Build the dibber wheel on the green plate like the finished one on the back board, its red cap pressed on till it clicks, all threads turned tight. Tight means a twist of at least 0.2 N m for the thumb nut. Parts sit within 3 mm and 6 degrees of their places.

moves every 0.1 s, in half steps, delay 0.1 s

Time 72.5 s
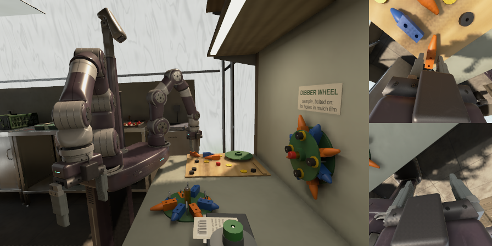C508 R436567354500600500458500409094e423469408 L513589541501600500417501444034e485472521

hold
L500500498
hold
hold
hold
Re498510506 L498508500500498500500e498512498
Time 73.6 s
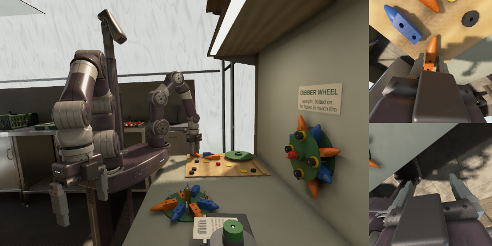C508 R436567354500600500458500409094e423470409 L512594541501600500418501443034e487475522

hold
hold
L500500500500500502465
hold
L500500500500500500500
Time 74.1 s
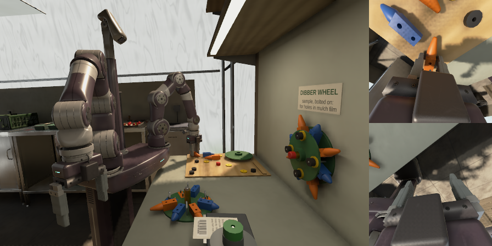C508 R436567354500600500458500409094e423470408 L512596541500600500418500443031e488476523

hold
hold
hold
L500484498
L500470490
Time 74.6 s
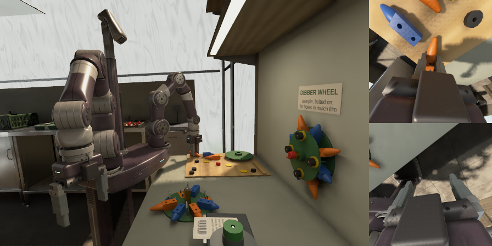C508 R436567354500600500458500409094e423470408 L512596541500600500418500443023e488476523

L501466466500494500500
L502468438500488500500
L506472410500482500500
L509476390498474500500
Re500502500 L507480382496468500500e487484454
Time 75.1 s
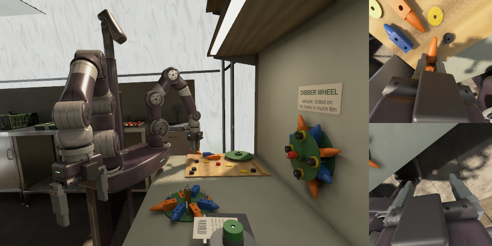C508 R436567354500600500458500409094e423470409 L513587525500600502425502434023e481471513

L507484380496462498500
L507488380496458498500
L507490378496456500500
L507492376496454500500
L507494378496454500500
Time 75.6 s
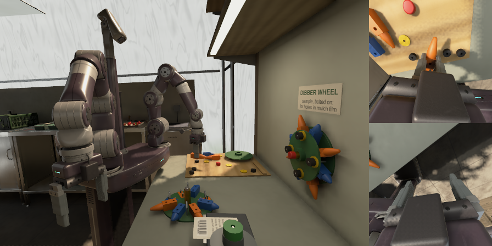C508 R436568354500600500458500409094e423470409 L515584492501600502455502411023e478468501

L507494376496452500500
L507496378496452500500
L507498378496454500500
L507498376496456500500
L507500376496458500500
